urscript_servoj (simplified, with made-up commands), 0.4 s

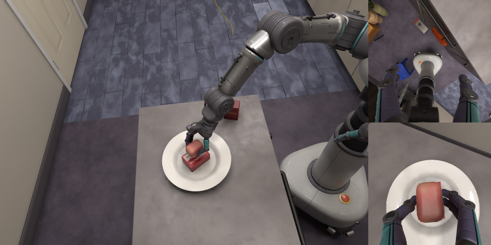R joints 119 25 -2 69 -8 -14 82, 496 -353 826, 56 -11 -82, -19 -98 0, 31, tips 0 -21 96, 8 21 97, -8 21 97. L joints 124 9 73 84 125 85 -22, 326 -1 960, 0 0 -100, 0 -100 0, 83, tips 0 50 96, 8 -49 97, -8 -49 97. Torso joints 228. Camera 758 -52 1524, -37 -45 -81, -66 74 -11
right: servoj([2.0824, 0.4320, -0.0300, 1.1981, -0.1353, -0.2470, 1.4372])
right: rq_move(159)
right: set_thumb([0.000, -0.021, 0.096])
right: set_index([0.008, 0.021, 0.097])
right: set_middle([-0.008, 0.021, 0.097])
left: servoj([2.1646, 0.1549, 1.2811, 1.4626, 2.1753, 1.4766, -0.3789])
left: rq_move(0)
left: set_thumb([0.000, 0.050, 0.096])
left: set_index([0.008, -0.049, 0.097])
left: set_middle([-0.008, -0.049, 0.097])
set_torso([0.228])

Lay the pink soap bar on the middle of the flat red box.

right: servoj([2.0235, 0.4298, -0.0169, 1.1714, -0.1248, -0.2193, 1.4400])
right: rq_move(204)
right: set_thumb([0.000, -0.010, 0.092])
right: set_index([0.008, 0.012, 0.095])
right: set_middle([-0.008, 0.012, 0.095])
